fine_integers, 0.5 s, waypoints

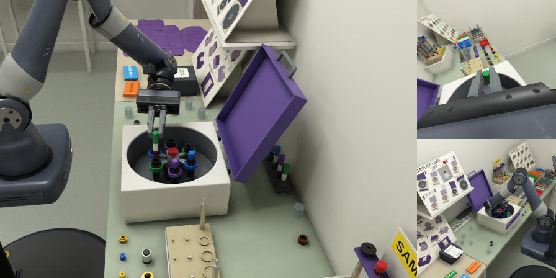R 425 -82 211, -15 -93 -33, -99 16 0, 15. Base. Camera 400 -862 792, 16 78 -61, 99 -16 6
42497,-8247,21098,13148,-15383,9347,1469,0,0,0

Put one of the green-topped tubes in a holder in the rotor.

42413,-8139,20184,13156,-15394,9343,969,-8,-21,0
